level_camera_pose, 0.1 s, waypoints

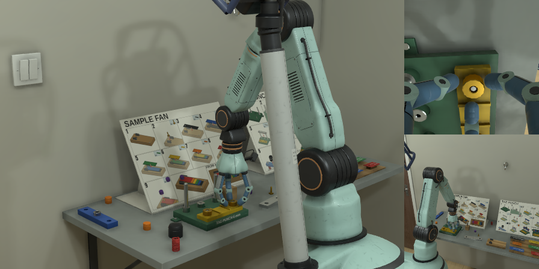R 85 635 1686, 0 100 0, 18 0 -98, 34, tips 0 -25 146, 22 13 146, -22 13 146. Base. Camera 685, 0 25 97, 100 0 0
R521659672500600500518500402034t500500500i500500500m500500500 B500500500

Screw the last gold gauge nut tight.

R521659672500600500533500406034i500499500
